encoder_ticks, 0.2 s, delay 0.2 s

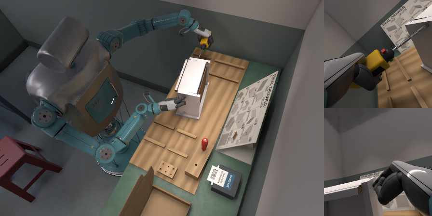R joints 56 3 -83 89 -49 -50 145, 515 195 221, 45 86 -26, 79 -24 56, 0, tips 22 44 81, 17 46 124, 6 44 75. L joints -2 65 29 87 71 -57 -5, 473 616 186, 22 -3 -97, -96 -18 -21, 0, tips 20 -55 101, 20 -54 115, 5 -42 98. Torso joints 306. Base. Camera 795 -370 1172, -32 42 -85, 88 46 -11
2683,2081,1103,3065,1494,1479,3697,0,22,44,81,17,46,124,6,44,75,2030,2787,2381,3036,2858,1395,1986,0,20,-55,101,20,-54,115,5,-42,98,306,0,0,2048

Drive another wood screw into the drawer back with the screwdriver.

2682,2081,1102,3065,1493,1482,3699,0,22,44,81,18,46,124,6,44,75,2018,2796,2384,3037,2864,1400,1995,0,25,-81,77,20,-38,107,6,-30,83,306,0,0,2048
